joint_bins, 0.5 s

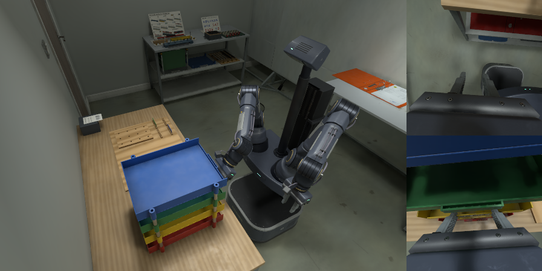R joints -52 48 -6 73 -50 53 70, 551 140 124, 65 -1 -76, -1 -100 1, 79. L joints 42 -14 14 114 -11 63 -25, 301 382 104, 14 0 -99, 0 -100 0, 40. Torso joints 310. Base. Camera 881 719 977, -34 -68 -65, -90 44 0

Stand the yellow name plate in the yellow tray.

128 128 128 128 128 128 128 215 128 128 128 128 128 128 128 92 128 128 128 128
